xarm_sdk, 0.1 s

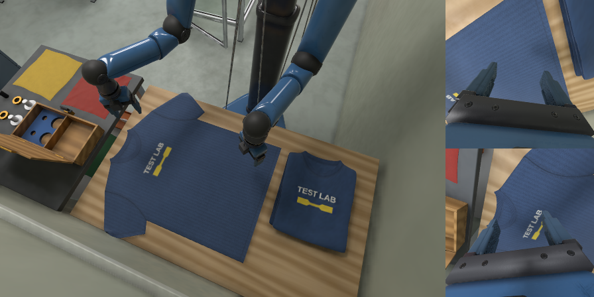R 535 -358 998, 0 0 -100, -59 81 1, 78. L 484 142 972, 0 0 -100, 55 83 -1, 81. Base. Camera 781 207 1759, -32 -20 -93, -43 90 -4
right.set_servo_cartesian([535.3, -357.9, 998.0, 179.7, -0.1, -143.8])
right.set_gripper_position(708)
left.set_servo_cartesian([483.9, 142.1, 971.9, -179.6, -0.1, 146.6])
left.set_gripper_position(732)
base.move(0.0, 0.0, 0.0)

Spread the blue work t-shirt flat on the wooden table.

right.set_servo_cartesian([528.7, -363.3, 978.6, 180.1, 0.1, -135.3])
right.set_gripper_position(681)
left.set_servo_cartesian([479.6, 155.7, 955.5, -180.1, -0.3, 138.6])
left.set_gripper_position(687)
